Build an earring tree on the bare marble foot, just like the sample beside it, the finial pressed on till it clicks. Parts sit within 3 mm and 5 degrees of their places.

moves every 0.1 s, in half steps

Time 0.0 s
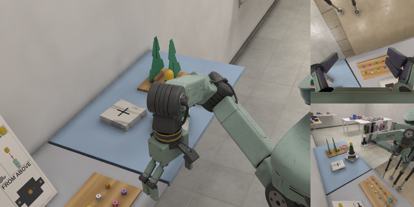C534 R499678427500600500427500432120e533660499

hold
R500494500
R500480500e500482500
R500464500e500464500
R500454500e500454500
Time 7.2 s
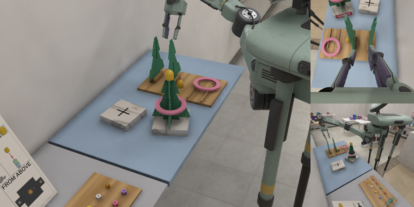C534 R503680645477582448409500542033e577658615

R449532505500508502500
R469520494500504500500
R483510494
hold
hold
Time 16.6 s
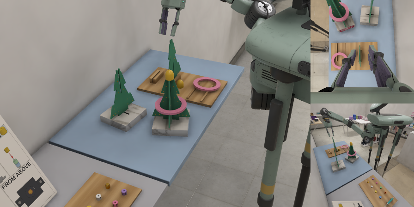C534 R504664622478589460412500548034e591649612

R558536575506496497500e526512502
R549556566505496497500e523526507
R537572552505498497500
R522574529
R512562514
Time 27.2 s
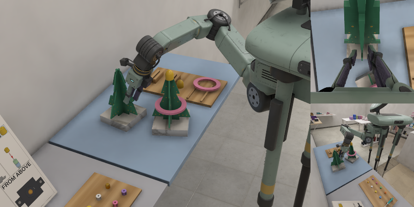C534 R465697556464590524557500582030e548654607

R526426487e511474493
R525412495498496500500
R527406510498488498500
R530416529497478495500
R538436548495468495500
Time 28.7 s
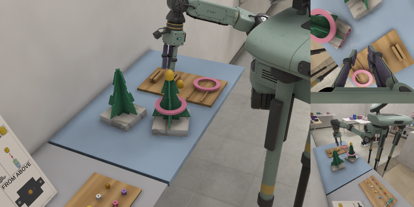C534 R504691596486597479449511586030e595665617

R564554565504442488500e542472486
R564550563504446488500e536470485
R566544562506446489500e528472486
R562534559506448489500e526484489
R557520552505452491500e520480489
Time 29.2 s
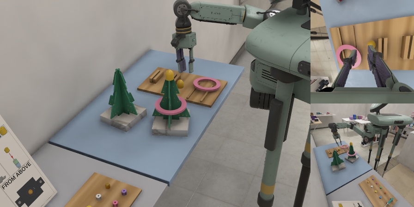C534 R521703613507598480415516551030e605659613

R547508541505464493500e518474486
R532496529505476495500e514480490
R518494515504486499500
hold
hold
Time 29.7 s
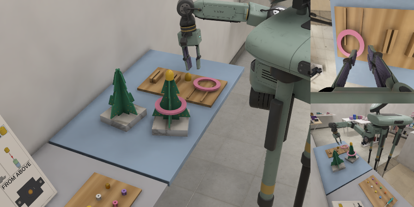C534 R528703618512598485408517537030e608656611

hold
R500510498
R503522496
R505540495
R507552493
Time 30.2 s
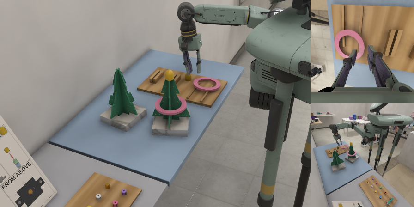C534 R528709617512598485409517537030e609658612

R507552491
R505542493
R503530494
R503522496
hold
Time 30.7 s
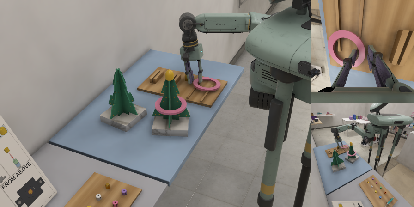C534 R529718615512598485409517537030e611663612

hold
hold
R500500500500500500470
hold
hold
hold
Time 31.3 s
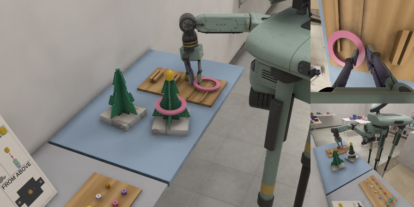C534 R529718615512598485409517537020e612664612

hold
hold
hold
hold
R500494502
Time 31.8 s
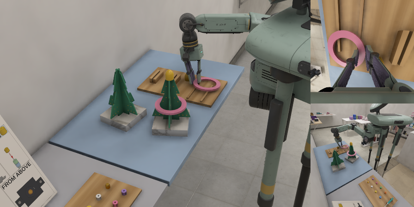C534 R529718615512598485409517537018e612664612

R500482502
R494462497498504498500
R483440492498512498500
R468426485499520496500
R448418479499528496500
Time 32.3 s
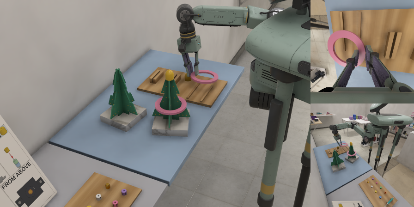C534 R526706614512598483412518545018e607657612

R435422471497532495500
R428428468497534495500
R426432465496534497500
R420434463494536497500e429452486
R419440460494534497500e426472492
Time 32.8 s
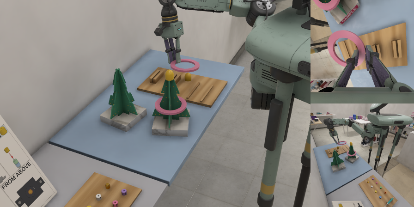C534 R506686605510597476432524569018e589644610

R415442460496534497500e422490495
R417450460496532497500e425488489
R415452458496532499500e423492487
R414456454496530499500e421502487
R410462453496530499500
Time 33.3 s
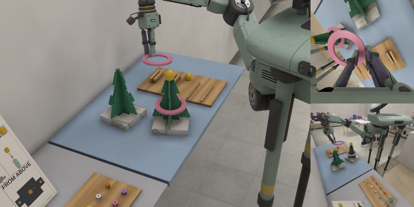C534 R483671593504595470457528586018e566641606

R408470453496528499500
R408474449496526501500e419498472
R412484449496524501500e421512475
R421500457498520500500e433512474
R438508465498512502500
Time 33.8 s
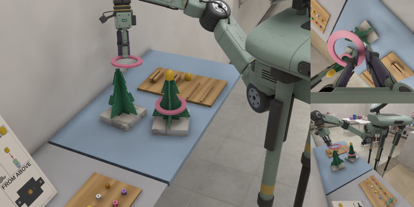C534 R459666580498594467478532592018e544642598

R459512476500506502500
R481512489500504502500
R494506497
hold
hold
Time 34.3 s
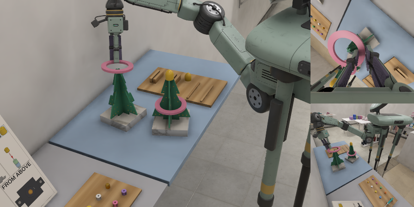C534 R453668576496594466481532593018e540643597

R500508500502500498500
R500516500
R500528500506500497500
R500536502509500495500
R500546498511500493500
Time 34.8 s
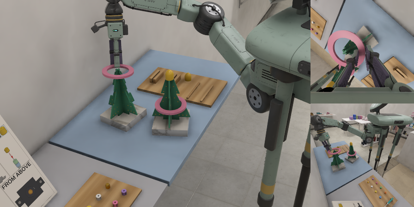C534 R453674576498596471482529594018e540644597

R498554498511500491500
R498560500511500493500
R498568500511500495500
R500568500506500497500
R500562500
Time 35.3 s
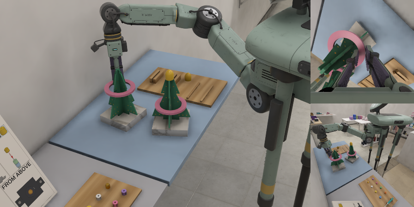C534 R453691576504598480483520596017e539648599

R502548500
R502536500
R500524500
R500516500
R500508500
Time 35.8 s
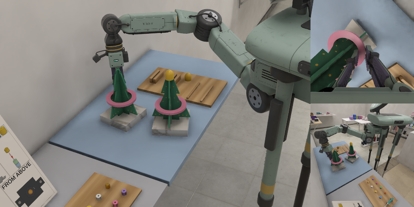C534 R453700576503598480483520596018e539652601

R500506500
hold
hold
R500502500500500500511
hold
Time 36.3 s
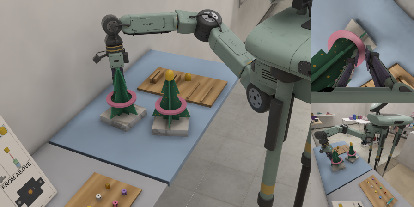C534 R453701576503598480483521596021e539652601

hold
hold
hold
hold
R500494502
R499484504
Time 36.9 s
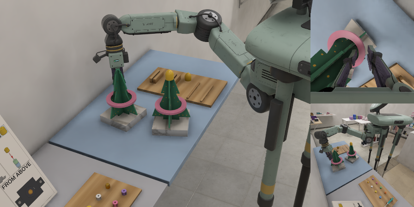C534 R453700576503598480483520596029e539652601

R499468506
R499450510
R504446517
R514454526
R535472539
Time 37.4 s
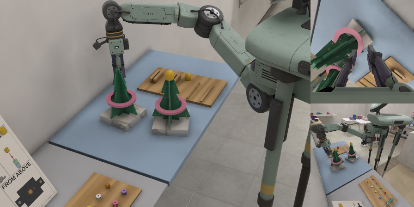C534 R455688581503598480483520596029e540648599

R558492551502500502500
R573504557503500506500
R580512562503500508500
R581516558503500508500e601500530
R583520556503500508500e605508527
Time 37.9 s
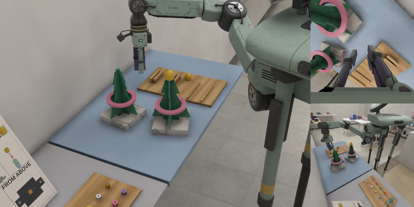C534 R475691597496598483482516597029e564647609

R586518550503498510500e603536531
R588520551504500513500e607550529
R586520550504500513500e611538516
R586520546504500513500
R589520545506498515500
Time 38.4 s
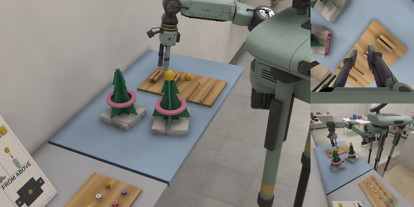C534 R499696610483598487480509598029e595656614

R587518543506498517500
R589518545506498515500e613528473
R589518545504498515500e608532467
R583514542504498513500e592536466
R573514541505500511500
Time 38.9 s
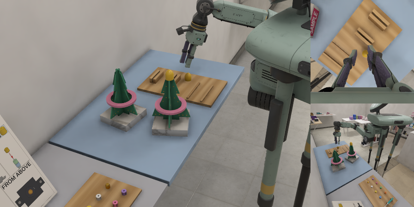C534 R523701623469595492478501597029e624666607

R556512534501500506500
R533508523
R518504515500500500500
R507502507
hold
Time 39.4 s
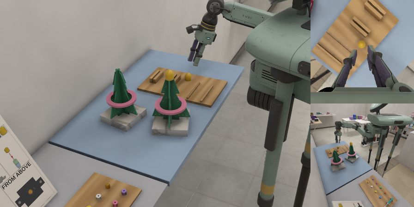C534 R530702627466594492478500597029e632671604

hold
R494510497500500498514
R491522495
R483540494
R479554493
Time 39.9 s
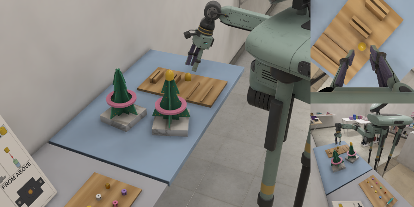C534 R527709626467594492477500597043e631673605

R480552495
R484542496
R488530496
R492522497
R496512499
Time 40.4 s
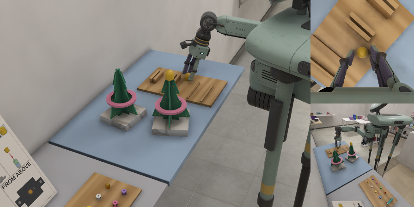C534 R524718625467594492478500597043e629677606

hold
R500500500
hold
R500500500500500502460
R500500500500500502460
R500500500500500500460
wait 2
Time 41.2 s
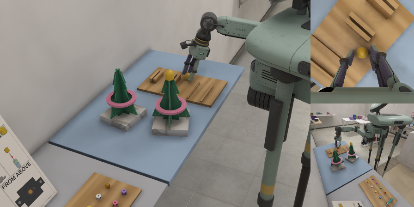C534 R524718625467594492478500597043e630678606

hold
R500500500500500500460
hold
hold
hold
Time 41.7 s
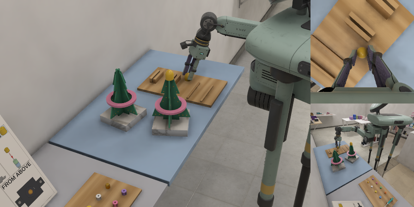C534 R524718625467594492478500597029e630678606

hold
hold
R500498500
R500488500
R498476500
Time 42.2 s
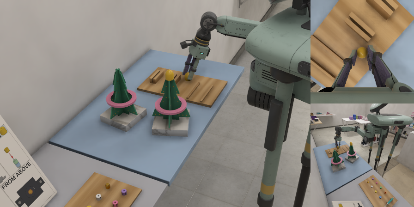C534 R524717625467594492478500597028e630677606

R493458493
R484440486
R466432471
R449434459500502500500
R439438449
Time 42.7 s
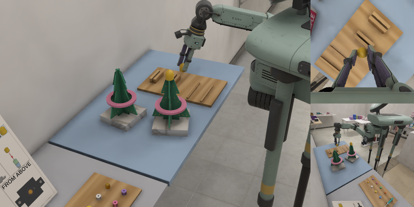C534 R516702619467594493478500598028e623667608

R437442445
R435444442
R434448440500502500500
R434450438
R434448438
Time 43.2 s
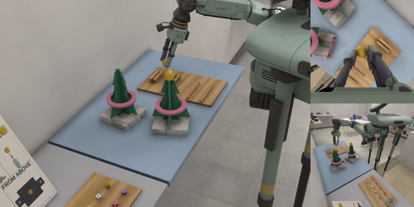C534 R499687603467594493479500598028e606654611

R436450440e426472506
R436452440500502502500e418492511
R434456438e410504512
R434456438e411488500
R432456436500502500500e406486493
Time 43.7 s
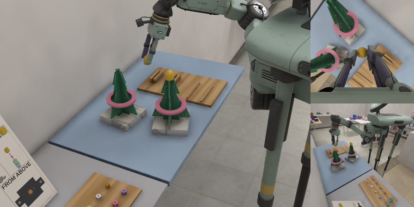C534 R481673586467594493480500598028e582649612

R435458434e407490489
R433462434500502502500e410484479
R432466438e408492477
R436474440e415496474
R444486450e435490473
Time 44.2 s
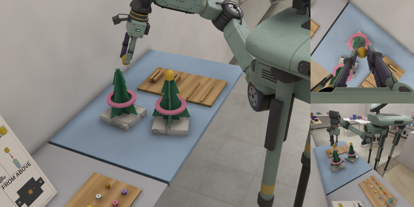C534 R463664568467594494482500598028e557646606

R461498464500502502500
R477504479500502502500
R489506492
hold
R500500500
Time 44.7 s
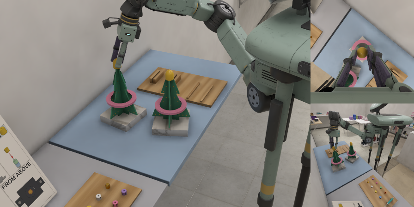C534 R457664563466594494483500598028e551645603

hold
hold
R500504502
R500508502
R500512502
R500516500
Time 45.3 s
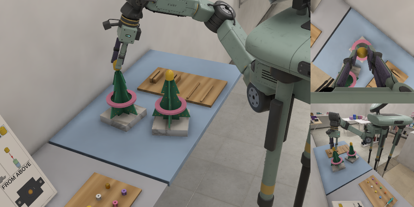C534 R457666563466594494483500598028e551645604

R500518500
R500518500
R498520500
R498520500
R498522500
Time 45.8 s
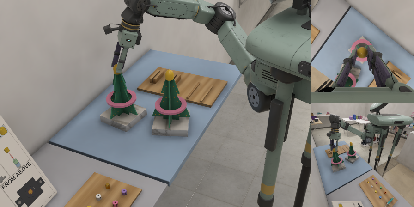C534 R456670563465594494483500598028e551647605

R496528499
R496528501
hold
R500518502
R500510502
R500500502
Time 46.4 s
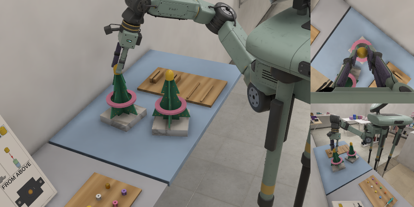C534 R456670563465593494483500599028e552648605

R502492502
R502490500
hold
hold
hold
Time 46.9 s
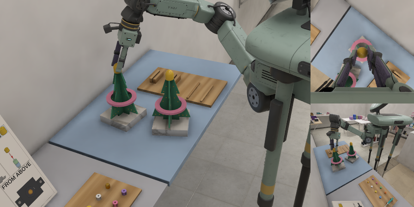C534 R457669563466594494483500598028e551647605

R500504500
R500508500
hold
R500502500
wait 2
R500500500500500500517
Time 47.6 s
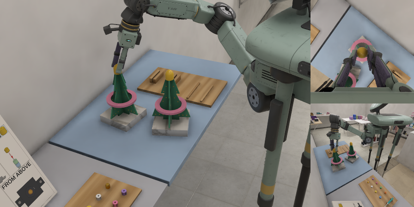C534 R456670563466594494483500598028e551647605

hold
hold
hold
hold
hold
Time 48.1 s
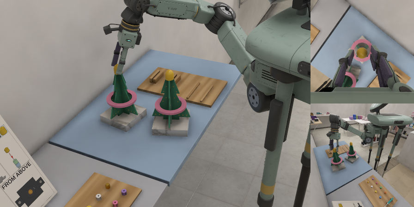C534 R456670563466594494483500598045e551647605

R502496500
R506488501
R510472501
R516454504
R524446503
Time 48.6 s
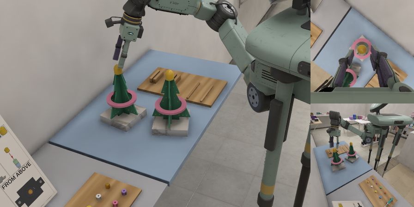C534 R459662564466594494483500599045e553644604

R534450501
R551464497
R572482494
R580498491
R570510490e546514521
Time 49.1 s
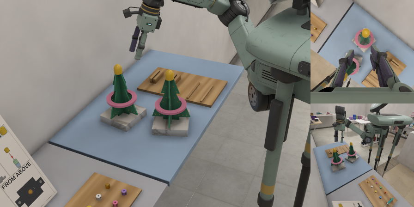C534 R476656562465594494483500599045e564642606

R554514491
R535512495
R521508497
hold
hold
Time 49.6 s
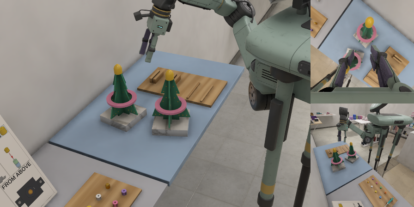C534 R483658561466594494483500598045e570644609

hold
hold
hold
hold
hold
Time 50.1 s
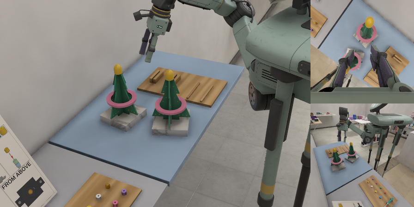C534 R483658561466594494483500598045e570644609

hold
hold
hold
hold
hold
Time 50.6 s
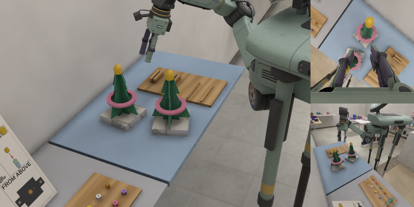C534 R483658561466594494483500598045e570644609

done
